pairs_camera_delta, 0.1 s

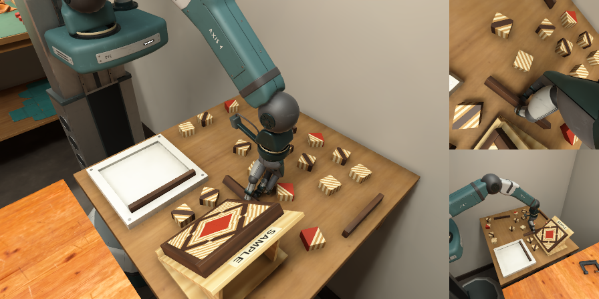R 64 111 713, -47 85 25, 62 12 77, 1, tips 15 34 123, 16 57 124, 6 44 68. Base. Camera 575, 0 -75 -67

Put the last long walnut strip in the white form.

position x=+0 y=-4 z=-4 rotation rx=-0.1 ry=-0.1 rz=+0.1 grip=-1 thumb thumb_x=+1 thumb_y=+6 thumb_z=-2 index index_x=+1 index_y=-6 index_z=-1 middle middle_x=+0 middle_y=+0 middle_z=-2 | base forward=+0 left=+0 turn_left=+0.0
